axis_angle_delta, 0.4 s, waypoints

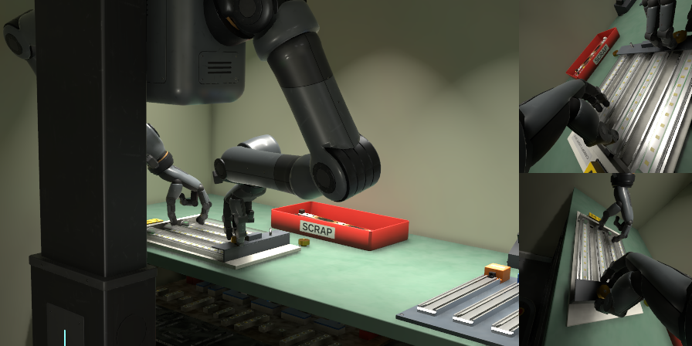R 318 60 920, 2 0 -100, 51 86 1, 32, tips 17 22 124, 26 71 125, 6 71 125, -13 40 67. L 375 275 913, 0 -1 -100, -86 51 -1, 49, tips 17 -14 124, 26 -79 125, 6 -79 125, -13 -40 67. Base. Camera -889 -1035 1331, 75 64 -16, 65 -76 2

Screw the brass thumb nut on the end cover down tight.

right position: 0.1 0.0 -0.1; rotation: -0.01 0.01 1.00 42.9; gripper: 3.2; thumb: 0.0 0.0 0.0; index: 0.0 0.1 0.0; middle: 0.0 0.0 0.0; ring: 0.0 0.1 -0.1
left position: 0.0 0.0 -0.9; rotation: -0.08 0.91 -0.40 1.4; gripper: 5.4; thumb: 0.1 0.0 -0.1; index: 0.0 0.0 0.0; middle: 0.0 -1.3 0.3; ring: 0.0 0.0 0.0
base: 0.0 0.0 0.0
